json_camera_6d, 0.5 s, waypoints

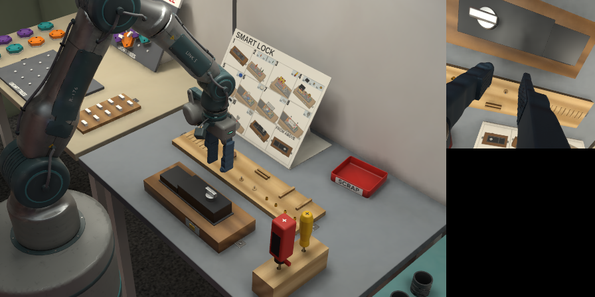R -25 28 1654, -3 78 62, -66 -48 58, 42. Camera 1158, -1 -80 -61
{"arm": {"position": [-0.025, 0.028, 1.654], "rotation": [-0.753, 0.390, -0.531, -0.658, -0.482, 0.579], "gripper": 0.042}}

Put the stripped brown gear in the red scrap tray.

{"arm": {"position": [0.019, -0.022, 1.835], "rotation": [-0.750, 0.399, -0.527, -0.657, -0.544, 0.523], "gripper": 0.042}}
